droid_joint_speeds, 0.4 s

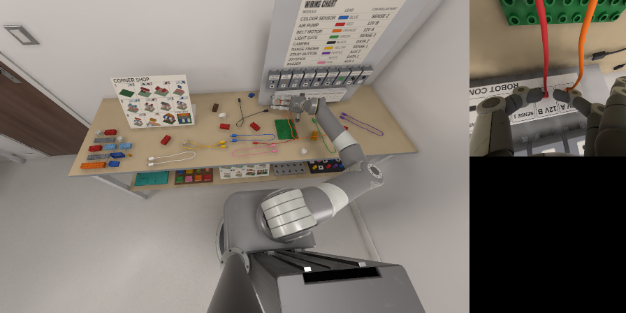R joints 77 106 89 88 -117 44 -86, 787 -262 72, 76 17 -63, -4 98 21, 16, tips 0 -20 157, 30 123 158, 0 19 160, -30 124 158. Torso joints 763. Base. Head -4 62. Camera 4 152 833, 47 -3 -88, -7 -100 0

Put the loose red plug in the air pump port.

[0.32, -0.12, 0.02, 0.45, -0.06, 0.14, 0.14, 0.84, 0.000, 0.011, -0.005, 0.000, 0.000, 0.000, 0.000, 0.000, 0.000, 0.000, 0.000, 0.000, -0.002, 0.000, 0.000, 0.000, 0.00, 0.00]
